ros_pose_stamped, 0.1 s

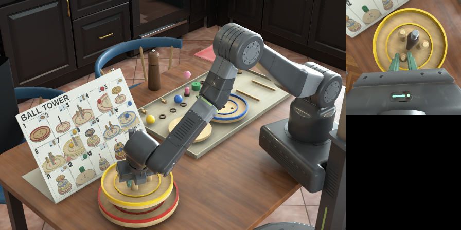R 94 625 108, 45 -5 -89, -12 -99 0, 21. Base. Camera -1066 1063 1152, 75 -37 -55, -44 -90 -1
pose: {position: {x: 0.0943, y: 0.6247, z: 0.1079}, orientation: {x: 0.971, y: -0.057, z: 0.234, w: 0.014}}
gripper: {position: 0.0205}
base: {forward: 0.0000, left: 0.0000, turn_left: 0.000}

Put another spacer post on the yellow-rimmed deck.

pose: {position: {x: 0.0952, y: 0.6246, z: 0.1063}, orientation: {x: 0.971, y: -0.057, z: 0.234, w: 0.013}}
gripper: {position: 0.0355}
